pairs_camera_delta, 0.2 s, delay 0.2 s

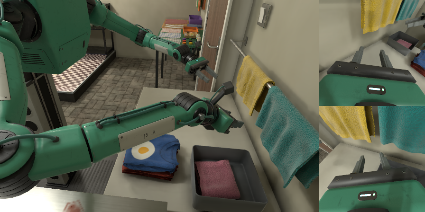R 234 41 604, 77 16 62, 45 55 -70, 45. L 239 -130 876, 60 68 -42, -78 39 -49, 50. Base. Camera 571, 3 -83 -55

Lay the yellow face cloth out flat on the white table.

R: position x=+10 y=-14 z=+5 rotation rx=+2.0 ry=+2.0 rz=-10.2 grip=+5 | L: position x=+30 y=-3 z=-18 rotation rx=-8.5 ry=-3.4 rz=-6.0 | base forward=+0 left=+0 turn_left=+0.0
